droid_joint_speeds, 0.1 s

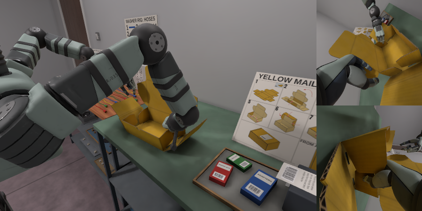R joints 119 3 -12 102 -56 12 -112, 547 -114 892, 66 9 -75, -9 100 3, 0, tips 16 39 103, 14 47 105, 5 39 53, -8 36 47. L joints 139 49 33 116 13 -9 -86, 505 154 1016, 26 -8 -96, -44 87 -19, 15, tips 12 -20 104, 13 -59 105, 5 -37 62, -8 -34 56. Torso joints 726. Base. Camera 79 -575 1317, 58 70 -41, 75 -66 -6

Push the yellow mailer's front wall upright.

[0.00, 0.00, 0.00, 0.00, 0.00, 0.00, 0.00, 1.00, 0.000, 0.000, 0.000, 0.000, 0.000, 0.000, 0.000, 0.000, 0.000, 0.000, 0.000, 0.000, -0.16, -0.34, 0.05, 0.05, -0.18, 0.43, -0.47, 0.82, 0.000, 0.000, 0.000, 0.000, 0.000, 0.000, 0.000, 0.000, 0.000, 0.000, 0.000, 0.000, 0.000, 0.000, 0.000, 0.00]
